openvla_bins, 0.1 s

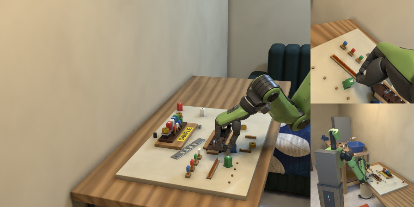R 227 134 1298, -2 94 35, -98 -8 15, 1, tips 15 36 125, 16 60 126, 7 44 69, -10 41 61. Base. Camera 1491, -5 -94 -34

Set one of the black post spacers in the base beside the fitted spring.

128 128 128 128 128 128 0 128 128 128 128 128 128 128 128 128 128 128 128 128 128 119
